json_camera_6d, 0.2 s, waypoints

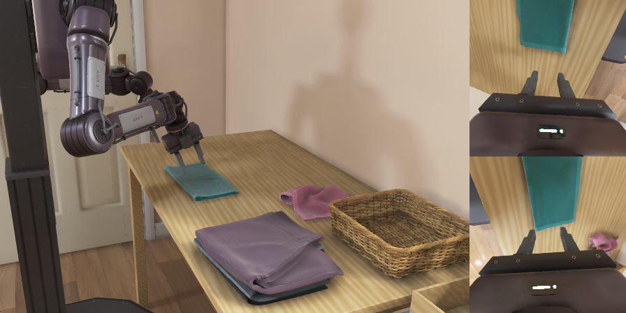R -127 25 1493, 30 84 45, 85 -45 27, 50. L -256 -73 1747, 30 84 45, -85 45 -27, 40. Base. Camera 623, 1 -95 -33
{"right": {"position": [-0.127, 0.025, 1.493], "rotation": [-0.431, -0.299, 0.851, 0.851, -0.449, 0.272], "gripper": 0.050}, "left": {"position": [-0.256, -0.073, 1.747], "rotation": [0.427, 0.298, -0.853, -0.853, 0.446, -0.271], "gripper": 0.040}, "base": [0.000, 0.000, 0.000]}

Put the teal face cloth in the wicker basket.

{"right": {"position": [-0.128, 0.024, 1.494], "rotation": [-0.423, -0.301, 0.855, 0.855, -0.446, 0.266], "gripper": 0.053}, "left": {"position": [-0.255, -0.074, 1.747], "rotation": [0.427, 0.299, -0.853, -0.852, 0.449, -0.270], "gripper": 0.040}, "base": [0.000, 0.000, 0.000]}
